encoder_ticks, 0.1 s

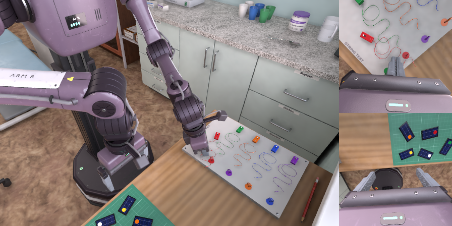R joints 83 37 -91 85 -84 -5 138, 522 -185 87, 0 0 -100, 0 -100 0, 110. L joints 35 -1 -36 66 -2 -91 78, 614 64 15, 24 24 -94, 70 -71 0, 1. Torso joints 749. Camera 826 -336 611, -50 53 -69, 73 68 -1
2990,2466,1009,3017,1095,1987,3621,110,2446,2040,1634,2798,2031,1017,2939,1,749

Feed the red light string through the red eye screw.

2990,2466,1009,3018,1094,1987,3622,110,2403,2069,1648,2874,2002,1009,2901,0,750
